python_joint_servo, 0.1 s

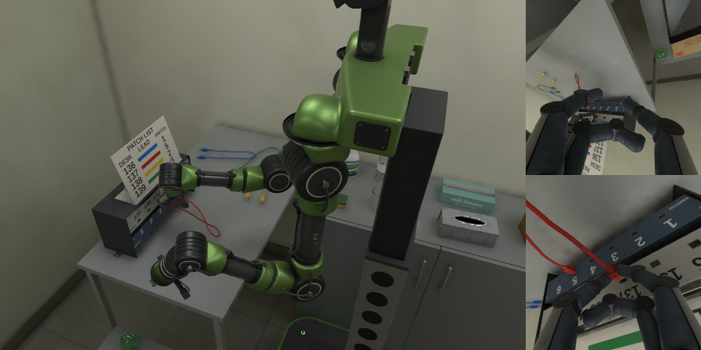R joints -34 35 69 -42 -112 -28, 669 30 1047, 59 -8 -81, 41 89 21, 0, tips 0 -11 145, 12 12 143, -12 -21 97. L joints 38 -5 135 17 -92 -140, 432 344 1107, 35 -50 -79, 57 78 -24, 5, tips 0 21 146, 12 -23 146, -12 22 97. Torso joints 745. Base. Camera -89 918 1998, 31 -74 -60, -92 -39 0
right.servo_j([-0.597, 0.604, 1.201, -0.735, -1.947, -0.493])
right.gripper.move(0.000)
right.move_thumb(0.000, -0.011, 0.145)
right.move_index(0.012, 0.012, 0.143)
right.move_middle(-0.012, -0.021, 0.097)
left.servo_j([0.662, -0.090, 2.358, 0.305, -1.614, -2.452])
left.gripper.move(0.005)
left.move_thumb(0.000, 0.021, 0.146)
left.move_index(0.012, -0.023, 0.146)
left.move_middle(-0.012, 0.022, 0.097)
torso.move(0.745)
base.move(0.000, 0.000, 0.000)

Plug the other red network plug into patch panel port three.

right.servo_j([-0.586, 0.636, 1.150, -0.729, -1.928, -0.491])
right.move_thumb(0.000, 0.008, 0.136)
right.move_index(0.012, -0.009, 0.132)
left.servo_j([0.663, -0.091, 2.359, 0.306, -1.614, -2.452])
left.gripper.move(0.004)
left.move_index(0.012, -0.024, 0.146)
left.move_middle(-0.012, 0.022, 0.098)
